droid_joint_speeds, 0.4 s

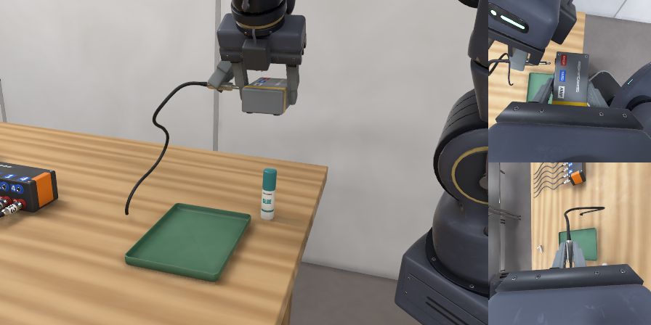R joints -41 66 26 48 -19 55 14, 452 350 1056, 5 59 -80, 69 -60 -40, 12. L joints 29 -10 1 115 15 59 -82, 355 312 1055, 36 -38 -86, -70 -71 2, 63. Torso joints 496. Camera -201 662 1182, 82 -46 -34, -48 -88 4

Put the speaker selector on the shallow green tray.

[-0.04, 0.12, 0.00, -0.23, 0.00, 0.10, -0.05, 1.00, 0.00, 0.00, 0.00, 0.00, 0.00, 0.00, 0.00, 0.52, 0.000]
